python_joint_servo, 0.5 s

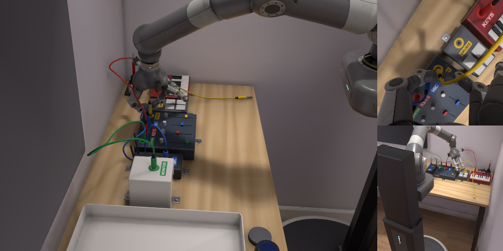R joints -26 70 -42 70 -130 -58 -41, 758 -27 880, 7 -22 -97, -74 -66 10, 10, tips 0 -19 158, 30 124 157, 0 15 161, -30 124 157. Torso joints 850. Base. Camera 436 1127 1564, 13 -83 -54, -98 -18 4
arm.servo_j([-0.448, 1.227, -0.730, 1.214, -2.270, -1.014, -0.714])
arm.gripper.move(0.010)
arm.move_thumb(0.000, -0.019, 0.158)
arm.move_index(0.030, 0.124, 0.157)
arm.move_middle(0.000, 0.015, 0.161)
arm.move_ring(-0.030, 0.124, 0.157)
torso.move(0.850)
base.move(0.000, 0.000, 0.000)

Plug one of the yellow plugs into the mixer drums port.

arm.servo_j([-0.447, 1.229, -0.728, 1.220, -2.269, -1.003, -0.721])
arm.gripper.move(0.000)
arm.move_thumb(0.000, 0.003, 0.144)
arm.move_index(0.030, 0.110, 0.169)
arm.move_middle(0.000, -0.019, 0.136)
arm.move_ring(-0.030, 0.110, 0.169)
